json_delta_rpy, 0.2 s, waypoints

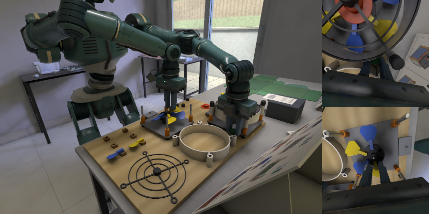R 414 118 98, 0 -1 -100, -99 -16 1, 19. L 638 214 52, 0 9 -100, 100 -1 0, 22. Base. Camera 912 -298 394, -73 54 -42, 61 79 -4

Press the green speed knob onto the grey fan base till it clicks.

{"right": {"position": {"x": 4.9, "y": -19.7, "z": 10.3}, "rotation": {"roll": -0.5, "pitch": -0.1, "yaw": 17.4}, "grip": 0.19}, "left": {"position": {"x": -11.8, "y": -5.1, "z": 42.8}, "rotation": {"roll": 0.0, "pitch": 0.3, "yaw": -0.2}, "grip": 0.00}, "base": {"forward": 0.0, "left": -0.4, "turn_left": 0.0}}
